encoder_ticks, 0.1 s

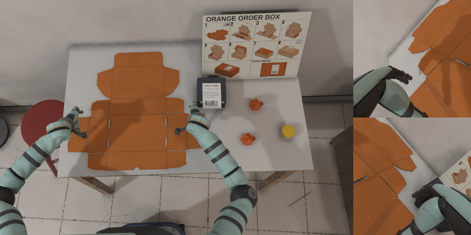R joints 45 40 -30 87 55 -82 60, 610 -242 43, -1 0 -100, 100 0 -1, 81, tips 13 -10 103, 18 89 104, 3 90 105. L joints 53 49 -47 88 60 -75 69, 610 228 46, -1 0 -100, -100 0 1, 81, tips 13 10 103, 18 -89 104, 3 -90 105. Torso joints 227. Base. Camera 150 -192 1326, 34 1 -94, -3 -100 -3
2559,2508,1708,3037,2676,1110,2725,81,13,-10,103,18,89,104,3,90,105,2656,2600,1514,3049,2727,1191,2834,81,13,10,103,18,-89,104,3,-90,105,227,0,0,2048

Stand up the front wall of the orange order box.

2556,2508,1708,3037,2672,1116,2723,81,13,-10,103,18,89,104,3,90,105,2657,2592,1510,3041,2713,1196,2834,81,13,10,103,18,-89,104,3,-90,105,227,0,0,2048
